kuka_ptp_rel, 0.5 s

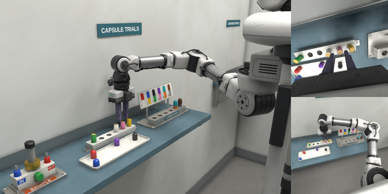R joints 29 104 -87 99 -75 91 -110, 712 194 80, 0 0 -100, 1 -100 0, 29. Torso joints 618. Base. Camera -37 940 484, 61 -74 -29, -77 -64 0

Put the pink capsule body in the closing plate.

PTP_REL {A1 0.17, A2 -0.88, A3 -1.00, A4 0.65, A5 -1.03, A6 -0.96, A7 0.21}
